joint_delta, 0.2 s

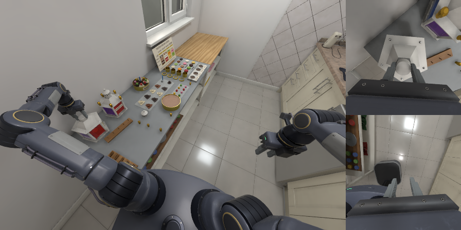R joints -27 -10 -30 118 -27 72 6, 301 -308 314, 0 0 -100, 0 -100 0, 35. L joints 76 42 41 56 -42 76 -6, 340 698 191, -1 1 -100, 58 -82 -1, 41. Torso joints 561. Base. Head 14 52. Camera 44 19 787, 60 15 -79, 24 -97 0

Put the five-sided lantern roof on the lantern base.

L500502499500500498500493 B500500500
